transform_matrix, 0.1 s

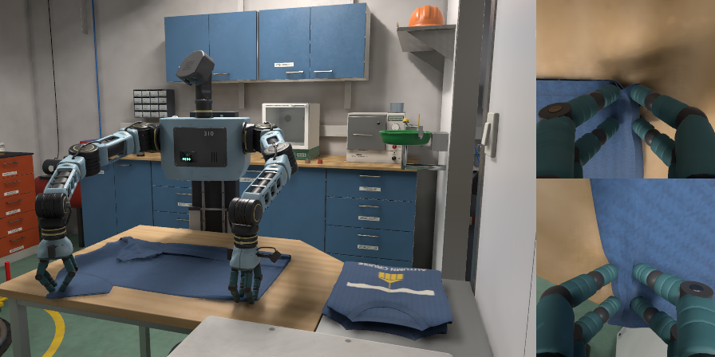R 612 -262 16, 0 0 -100, -37 93 0, 12, tips 18 -14 131, 19 14 131, -19 13 131, -19 -13 131. L 616 256 16, 0 0 -100, 98 -19 0, 10, tips 19 12 131, 19 -14 131, -19 -14 131, -19 15 131. Base. Camera 1679 454 493, -98 -13 -16, -13 99 0
right matrix: -0.931 -0.365 0.001 0.612 -0.365 0.931 0.003 -0.262 -0.002 0.002 -1.000 0.016; gripper: 0.012; thumb: 0.018 -0.014 0.131; index: 0.019 0.014 0.131; middle: -0.019 0.013 0.131; ring: -0.019 -0.013 0.131
left matrix: 0.185 0.983 0.000 0.616 0.983 -0.185 -0.002 0.256 -0.002 0.001 -1.000 0.016; gripper: 0.010; thumb: 0.019 0.012 0.131; index: 0.019 -0.014 0.131; middle: -0.019 -0.014 0.131; ring: -0.019 0.015 0.131
base: 0.000 0.000 0.000

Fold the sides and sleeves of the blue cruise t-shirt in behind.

right matrix: -0.931 -0.365 -0.001 0.611 -0.365 0.931 0.000 -0.259 0.000 0.001 -1.000 0.014; gripper: 0.005; thumb: 0.018 -0.010 0.131; index: 0.019 0.010 0.131; middle: -0.019 0.009 0.131; ring: -0.019 -0.007 0.130
left matrix: 0.186 0.982 -0.002 0.613 0.982 -0.186 -0.002 0.257 -0.002 -0.002 -1.000 0.014; gripper: 0.002; thumb: 0.019 0.007 0.131; index: 0.019 -0.010 0.131; middle: -0.019 -0.013 0.131; ring: -0.019 0.012 0.131
